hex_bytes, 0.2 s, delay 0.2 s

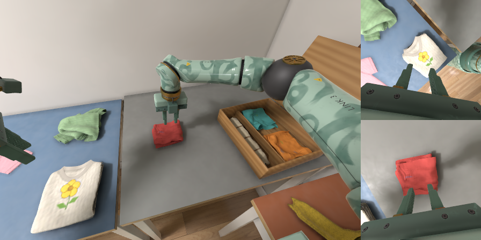R -40 413 400, -6 100 -1, 97 6 24, 32. L -364 290 179, 5 100 8, 70 2 -71, 39. Base. Head -14 46. Camera 503, 0 72 70, 100 0 0

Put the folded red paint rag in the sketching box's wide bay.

80A96E82F8348067F9A82800800800800800800A4D800800800800800
